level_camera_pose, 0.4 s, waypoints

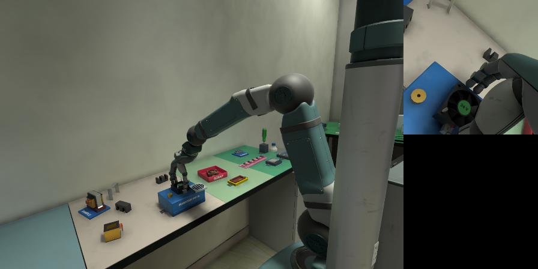R -113 380 774, -2 99 -11, -63 7 77, 67, tips 15 6 124, 23 88 125, 6 88 125. Camera 469, -1 22 97, 100 5 0
R472595444498599489437507577067t500500500i500500500m500500500

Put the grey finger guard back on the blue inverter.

R472589444498599489437507577067i500499500
